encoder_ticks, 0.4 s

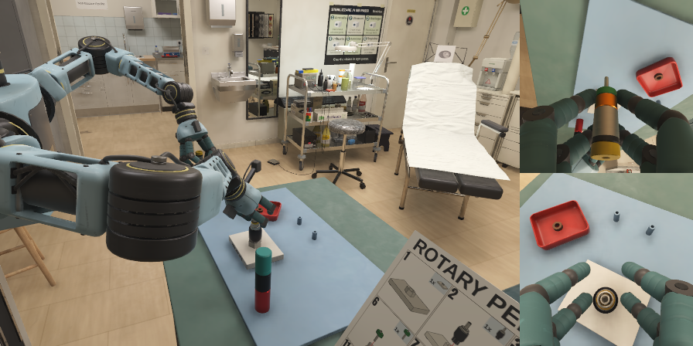R joints 94 53 -110 117 -130 46 -33, 539 -127 975, 58 28 -76, 43 -90 0, 30, tips 19 -23 131, 19 23 131, -19 23 131, -19 -23 131. L joints 121 49 -127 113 -62 43 62, 470 98 1033, 13 -49 -86, 97 26 0, 16, tips 19 16 130, 19 -16 131, -19 -6 129, -19 6 130. Torso joints 740. Base. Camera 221 -753 1407, 41 81 -41, 89 -45 2
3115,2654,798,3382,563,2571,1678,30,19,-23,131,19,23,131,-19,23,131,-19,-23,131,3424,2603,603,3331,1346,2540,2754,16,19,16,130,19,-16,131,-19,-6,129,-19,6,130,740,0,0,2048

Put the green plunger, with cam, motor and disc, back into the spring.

3217,2656,810,3381,754,2636,1503,32,19,-24,131,19,24,131,-19,24,131,-19,-24,131,3402,2488,637,3269,1363,2525,2807,1,19,8,127,19,-4,126,-19,4,125,-19,-4,125,741,0,0,2048
